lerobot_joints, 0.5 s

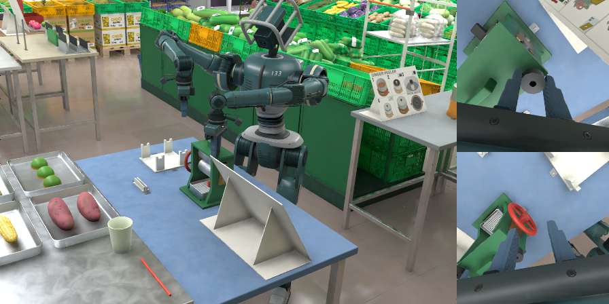R joints 133 46 -124 107 -63 82 108, 426 -223 1162, 0 0 -100, -84 -54 0, 40. L joints 98 4 -99 57 -78 87 147, 558 3 1081, 0 -1 -100, 100 9 0, 30. Torso joints 481. Base. Camera 2138 851 1861, -82 -41 -40, -46 89 3
{"right_j1.pos": 133.1, "right_j2.pos": 46.3, "right_j3.pos": -123.8, "right_j4.pos": 107.5, "right_j5.pos": -62.8, "right_j6.pos": 82.1, "right_j7.pos": 108.1, "right_grip.pos": 36, "left_j1.pos": 98.5, "left_j2.pos": 3.7, "left_j3.pos": -99.3, "left_j4.pos": 56.7, "left_j5.pos": -77.8, "left_j6.pos": 87.1, "left_j7.pos": 147.1, "left_grip.pos": 27, "t1.pos": 480.7, "forward.pos": 0.0, "left.pos": 0.0, "turn_left.pos": 0.0}

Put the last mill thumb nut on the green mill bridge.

{"right_j1.pos": 133.0, "right_j2.pos": 46.3, "right_j3.pos": -123.8, "right_j4.pos": 107.4, "right_j5.pos": -62.8, "right_j6.pos": 82.1, "right_j7.pos": 108.1, "right_grip.pos": 36, "left_j1.pos": 97.4, "left_j2.pos": 3.9, "left_j3.pos": -97.9, "left_j4.pos": 57.1, "left_j5.pos": -79.7, "left_j6.pos": 87.6, "left_j7.pos": 112.7, "left_grip.pos": 0, "t1.pos": 480.6, "forward.pos": 0.0, "left.pos": 0.1, "turn_left.pos": 0.0}
